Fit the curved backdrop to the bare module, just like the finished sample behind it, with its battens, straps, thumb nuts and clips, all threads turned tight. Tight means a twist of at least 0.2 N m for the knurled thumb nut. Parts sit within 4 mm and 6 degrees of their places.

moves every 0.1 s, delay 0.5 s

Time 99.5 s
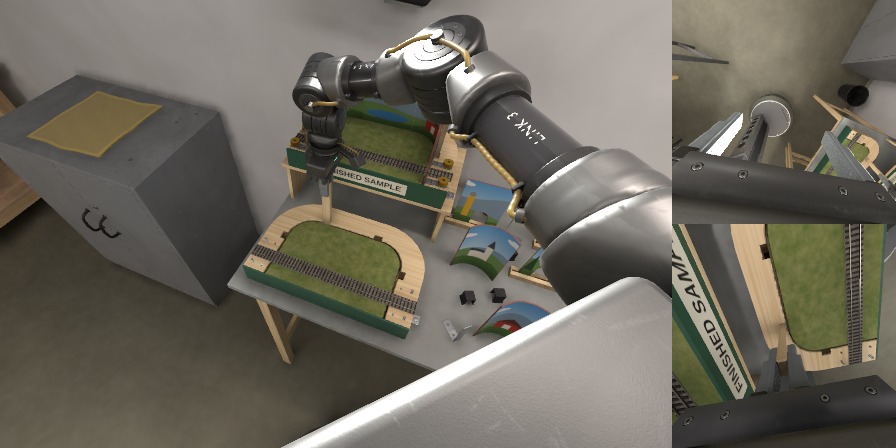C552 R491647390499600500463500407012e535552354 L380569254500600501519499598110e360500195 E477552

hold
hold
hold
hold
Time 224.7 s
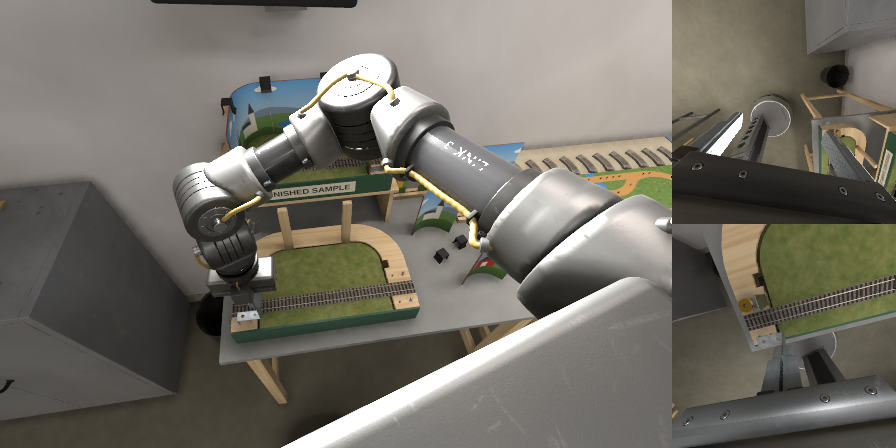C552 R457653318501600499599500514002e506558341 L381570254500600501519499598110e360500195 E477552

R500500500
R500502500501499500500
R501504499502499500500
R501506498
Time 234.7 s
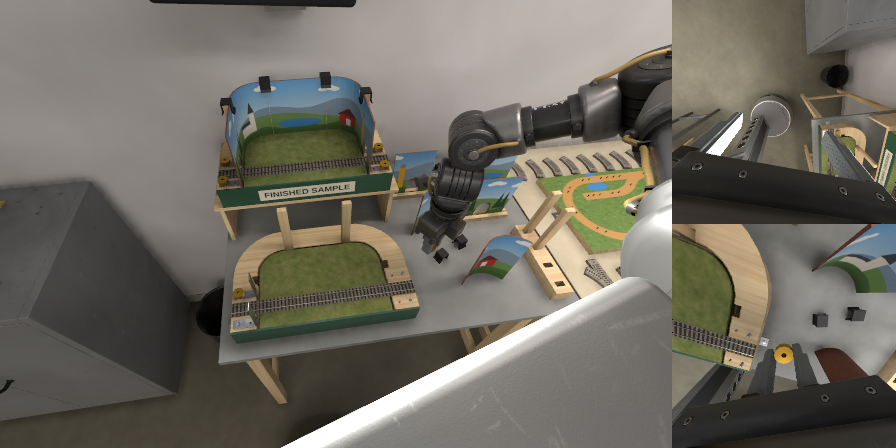C552 R550657356500600500570500571024e600554347 L380569254500600501519499598110e360500195 E477552

R440493479500465501500
R440493479500465501500e435494499
R439493478500465500500
R440493478500465500500
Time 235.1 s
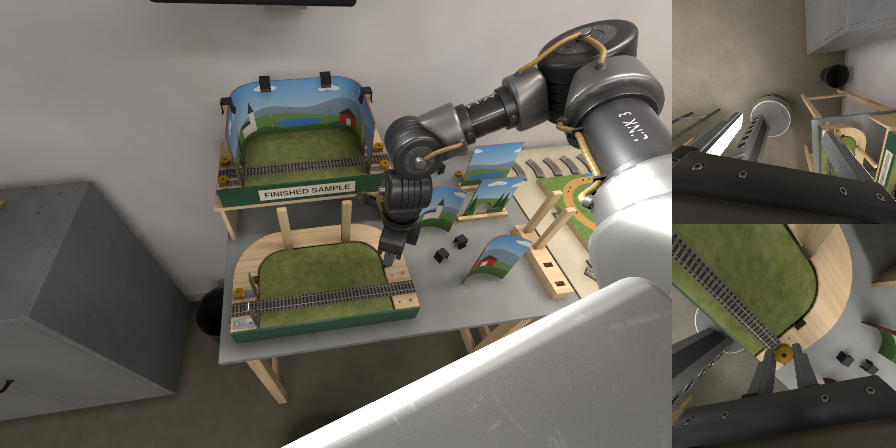C552 R525654346500600500525500597024e576552355 L380569254500600500519499598110e360500195 E477552

R440493478500465501500
R441492479500465501500
R440492479500465500500
R441494479500465500500
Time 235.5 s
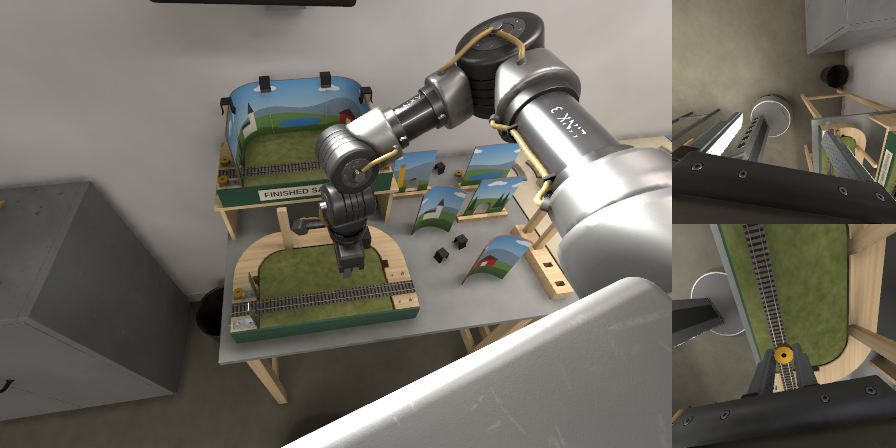C552 R500651337500600500474500596024e548551356 L380569254500600501519499598110e360500195 E477552

R445497480500468501500
R453504483500472501500
R463513487500478500500
R476527491500485500500
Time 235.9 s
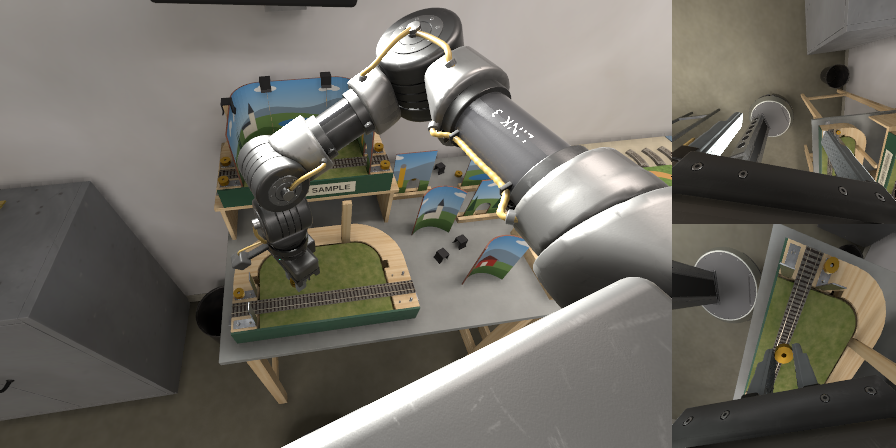C552 R475648327500600500430500571024e523549350 L381569254500600501519499598110e360500195 E477552

R486537495500491501500
R494539498
R499534500
R500525500
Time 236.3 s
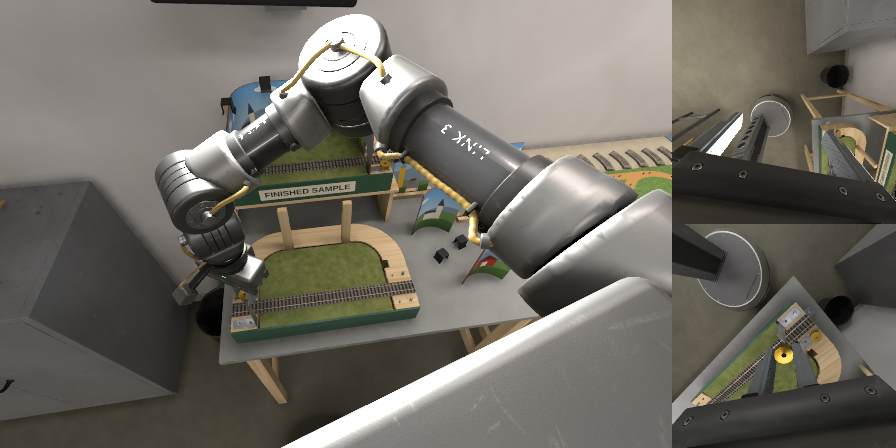C552 R452648319500600500405500532024e502547338 L381569254500600501519499598110e360500195 E477552

R501517500
R500508500500499500500
hold
hold
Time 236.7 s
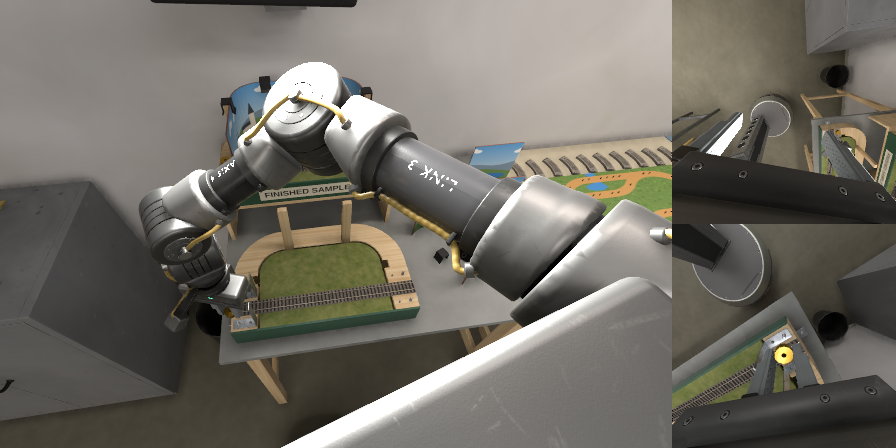C552 R445661316500600500401500517024e493557331 L380569254500600501519499598110e360500195 E477552

hold
hold
R501500500
R501502500
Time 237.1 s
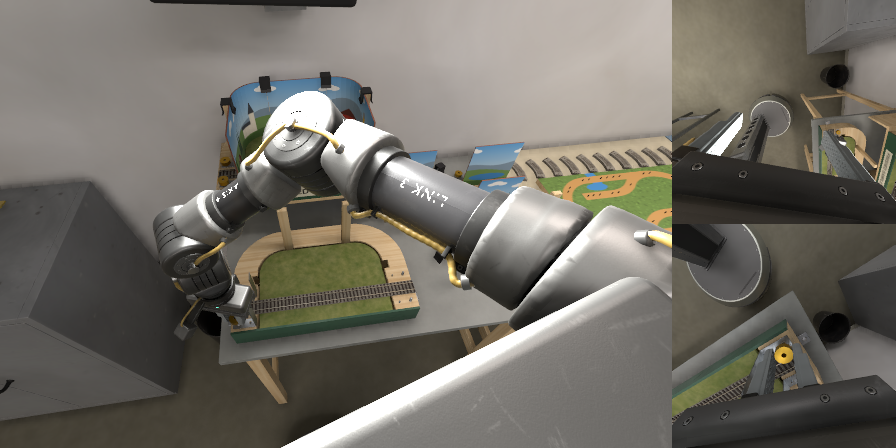C552 R444669316500600500401500516024e492563329 L380569254500600501519499598110e360500195 E477552

R501505500
R500506500
R500505500
R500505500
R500506500
R500506500
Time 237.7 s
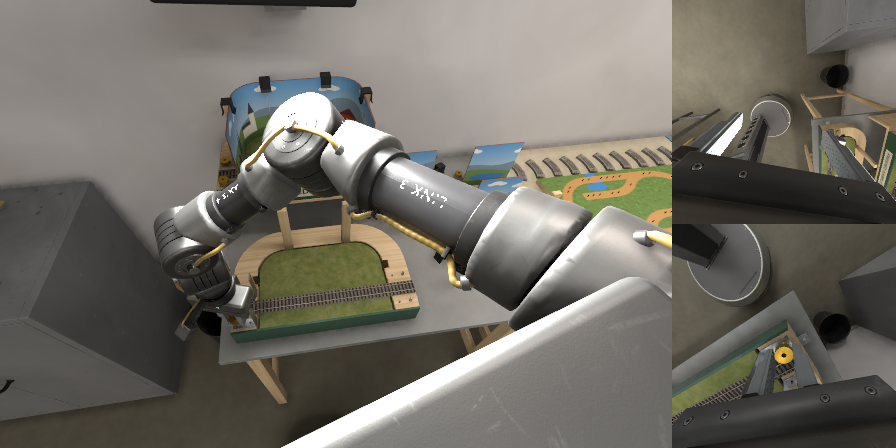C552 R445670316500600500401500516024e492564329 L380569254500600501519499598110e360500195 E477552

R500506500
R500505500
R500500500
hold
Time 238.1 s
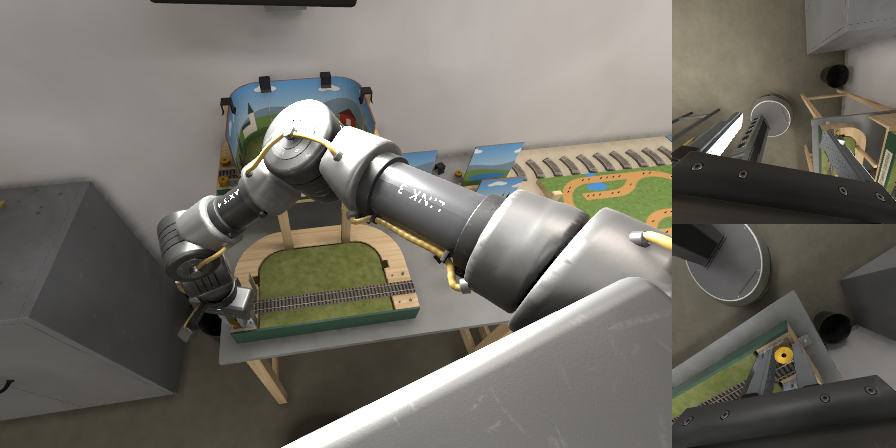C552 R445672316500600500401500516024e492565329 L380569254500600501519499598110e360500195 E477552

hold
hold
hold
hold
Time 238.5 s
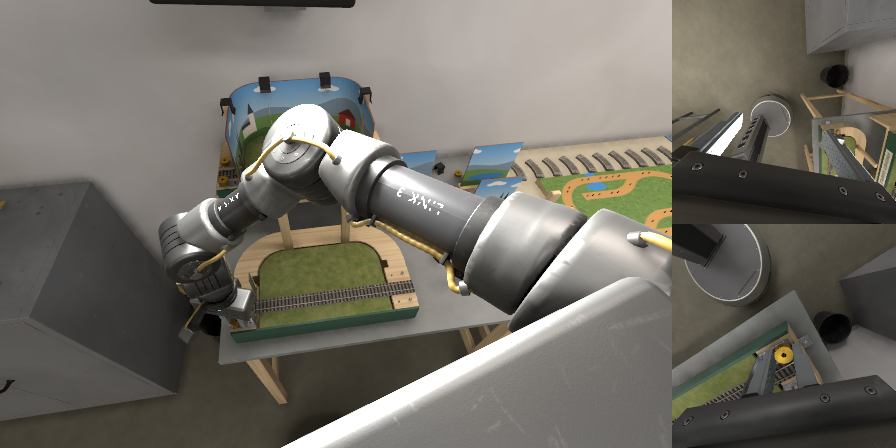C552 R444673316500600500401500516024e491567329 L380569254500600501519499598110e359500195 E477552

R500500500500523500500e507515503
R500500500500546500500
R500500500500557500500
R500500500500558500500
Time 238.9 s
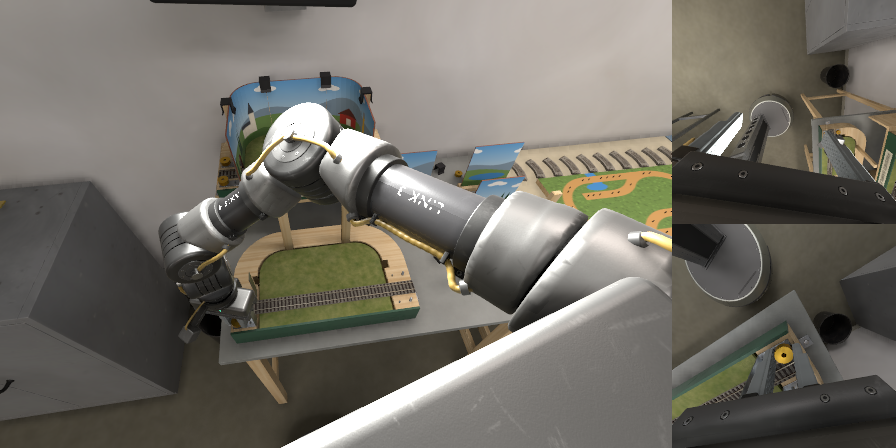C552 R445673316500600500401500516024e492566328 L380569254500600501519499598110e360500195 E477552

R500500500500558500500
R499500500500557500500
R499500500500557500500
R499500501500557500500
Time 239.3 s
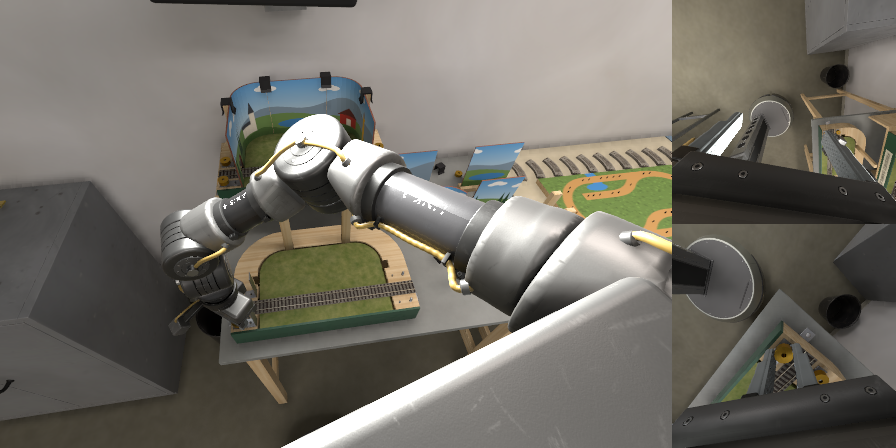C552 R445673315500600500416500554024e494571329 L380569254500600501519499598110e360500195 E477552

R499500501500558500500e503508499
R499500501500558500500e502500501
R499500501500557500500e500497501
R500500501500558500500e499501500
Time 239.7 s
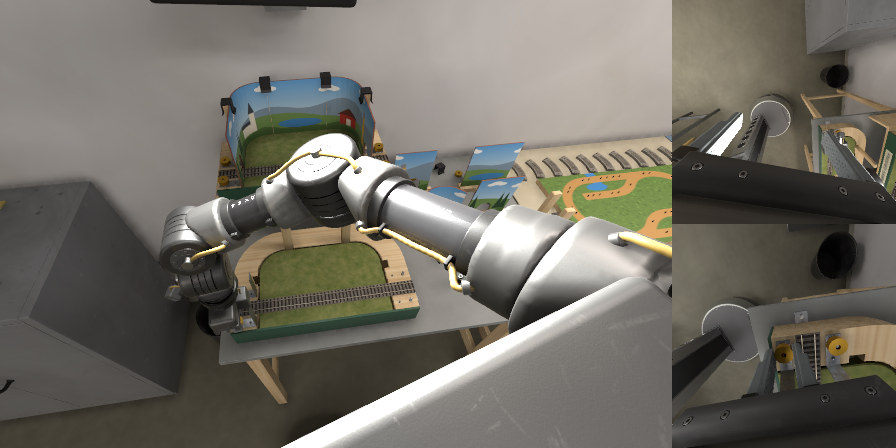C552 R445673316500600500485500599024e497578330 L380569254500600501519499598110e360500195 E477552

R500500501500557500500e501500501
R500500501500557500500e499497501
R500500501500558499500
R500500501500558499500e499501499
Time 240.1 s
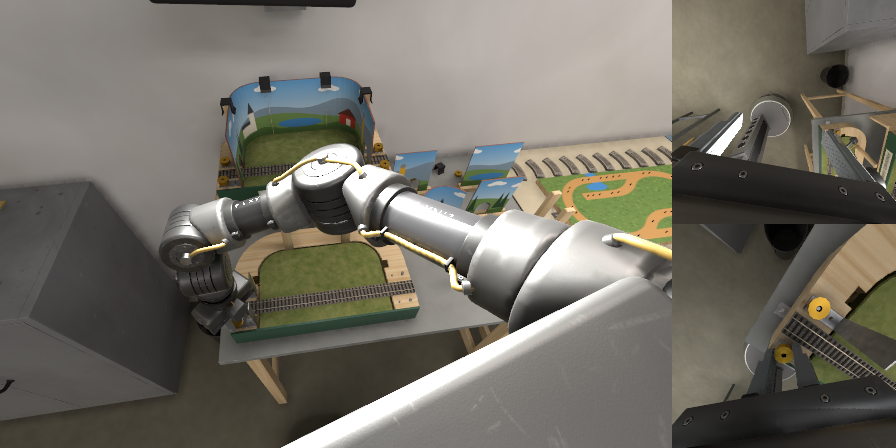C552 R445673316500600499563500578024e498581329 L380569254500600501519499598110e360500195 E477552

R500500501500557500500e499497501
R500500501501557499500e499499499
R500500501500558499500e499500499
R500500501500558500500e498499500
